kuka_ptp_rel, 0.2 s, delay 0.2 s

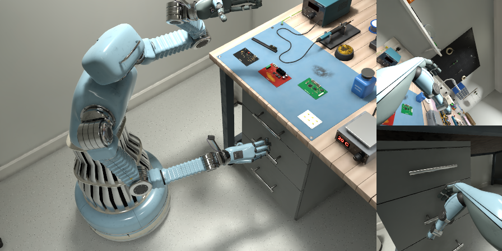R joints 36 4 -19 82 35 -23 22, 644 127 142, 0 77 -64, 98 12 15, 108, tips 16 22 126, 25 156 127, 6 155 127, -11 156 122, -28 156 103. L joints 75 59 12 139 30 -90 127, 587 193 788, 63 -77 10, -75 -64 -16, 108, tips 16 -23 126, 25 -155 127, 7 -155 127, -11 -156 122, -28 -156 103. Torso joints 117. Camera 713 -888 1575, -20 59 -78, 98 20 -10

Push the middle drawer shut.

R: PTP_REL {A1 -4.13, A2 3.98, A3 -1.12, A4 6.78, A5 -0.92, A6 -0.95, A7 3.54}
R: GRIP(107.9)
L: PTP_REL {A1 0.11, A2 0.05, A3 0.04, A4 -0.02, A5 0.08, A6 -0.05, A7 0.00}
